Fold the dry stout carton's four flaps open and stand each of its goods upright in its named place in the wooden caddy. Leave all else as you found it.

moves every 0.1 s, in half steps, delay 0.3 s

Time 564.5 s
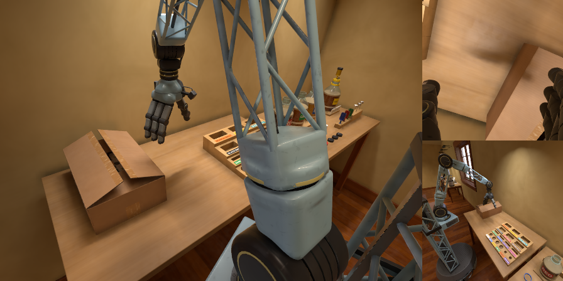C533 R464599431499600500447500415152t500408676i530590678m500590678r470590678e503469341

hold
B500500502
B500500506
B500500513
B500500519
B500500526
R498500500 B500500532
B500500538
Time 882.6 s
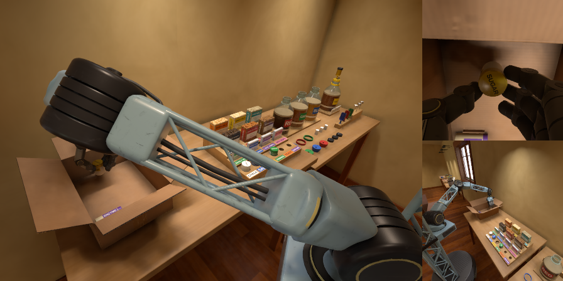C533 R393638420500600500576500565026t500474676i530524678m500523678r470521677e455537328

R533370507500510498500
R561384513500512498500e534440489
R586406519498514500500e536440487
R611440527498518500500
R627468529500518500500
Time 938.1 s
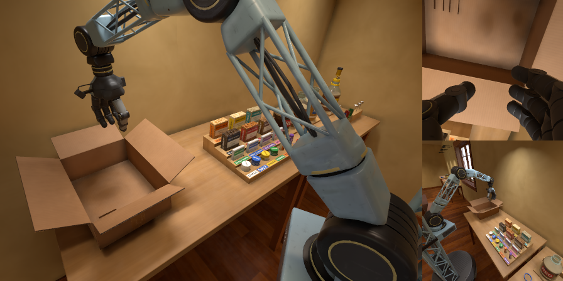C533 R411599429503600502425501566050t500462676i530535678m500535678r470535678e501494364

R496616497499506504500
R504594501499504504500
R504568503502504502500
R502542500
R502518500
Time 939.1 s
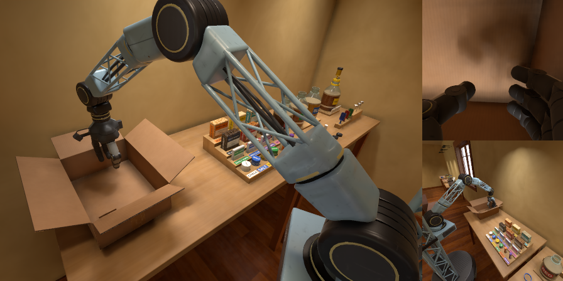C533 R404637427500600500434500576050t500462676i530535678m500535678r470535678e487512371

R494560497
R492564499
R489556504
R486536512500502502500
R491516521500506502500
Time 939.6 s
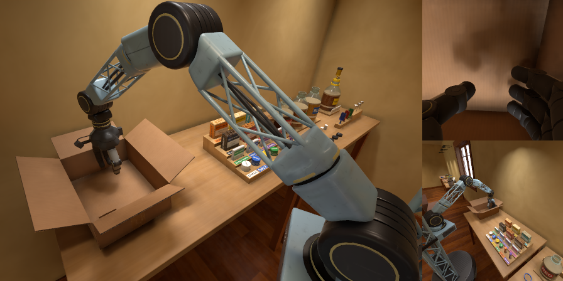C533 R403646427501600500434500576050t500462676i530535678m500535678r470535678e485516372

R498506526500508500500
R499500518
R501498504i500501500
R510486489
R515472482
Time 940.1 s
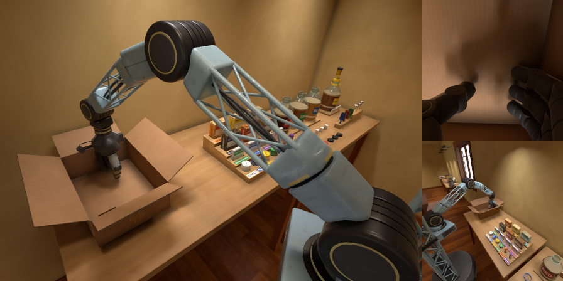C533 R400653431500600500438501578050t500462676i530535678m500535678r470535678e481524375

R513440482
R510414487
R505398493
R502402498
R500438500
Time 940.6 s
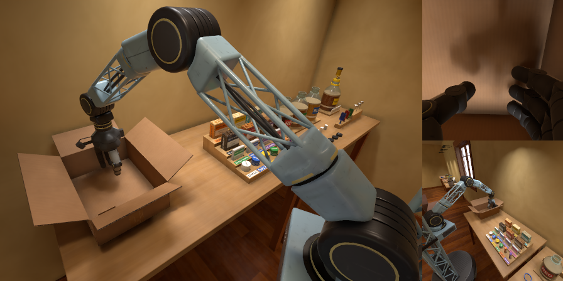C533 R403644428500600500438500578050t500462676i530536678m500535678r470535678e484518373

R500478500
hold
hold
R500500500
hold
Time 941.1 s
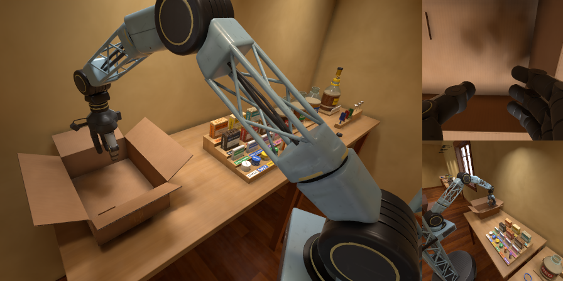C533 R403628428500600500438500578050t500462676i530536678m500535678r470535678e489508369

R505492497t500497500i500503500m500504500r500504500
R513478492t500494500i500507500m500507500r500507500
R525458484t500490500i500510500m500510500r500510500
R534438477t500489500i500511500m500511500r500511500
R543422468t500488500i500511500m500512500r500512500
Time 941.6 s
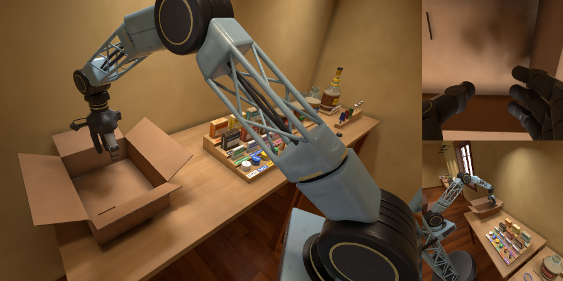C533 R405626427500600500438500578056t500460676i530538678m500538678r470538678e490507368

R552408463t500488500i500511500m500512500r500512500
R556404462t500488500i500512500m500512500r500511500e567428462
R556402462t500488500i500512500m500511500r500511500e569434460
R552408465t500488500i500512500m500511500r500511500
R545420468t500488500i500511500m500511500r500511500
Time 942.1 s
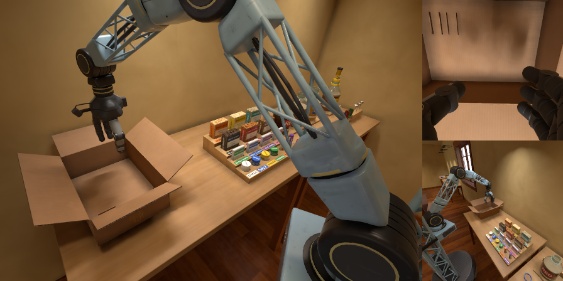C533 R416606419500600500437500578090t500443676i530556679m500556678r470556678e504489359

R534438477t500487500i500511500m500511500r500511500
R525456484t500488500i500511500m500511500r500511500
R515474492t500488499i500511499m500511499r500511499
Rt500489499i500511499m500511499r500511499
Rt500489500i500511500m500510500r500510500
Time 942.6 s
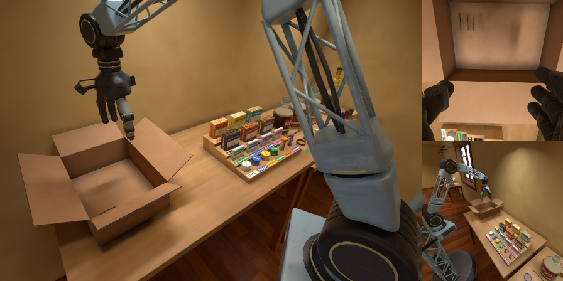C533 R427587411500600500437500578121t500427676i530572679m500571679r470571679e515479351

Rt500491501m500510500r500506501
Ri500506500r500507500
Rt500495500m500503500r500504500
hold
hold
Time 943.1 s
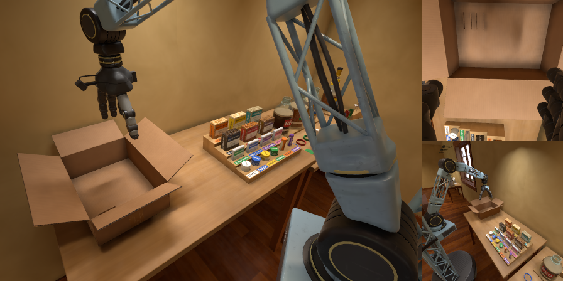C533 R428585411500600500437500578152t500411676i530588678m500589678r470587678e517477349

hold
hold
hold
hold
hold
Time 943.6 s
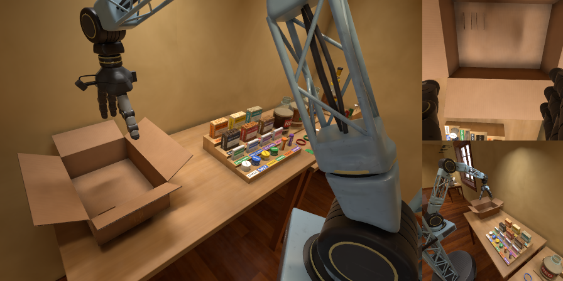C533 R428585411500600500437500578152t500407676i530591678m500591678r470590678e517477349

hold
hold
hold
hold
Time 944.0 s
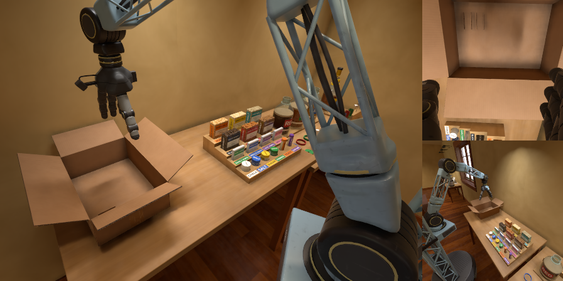C533 R428585411500600500437500578152t500407676i530591678m500591678r470590678e517477349

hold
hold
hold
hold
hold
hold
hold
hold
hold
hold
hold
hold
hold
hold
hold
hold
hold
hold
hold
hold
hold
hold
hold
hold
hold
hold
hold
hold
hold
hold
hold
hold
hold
R500500498
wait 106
done
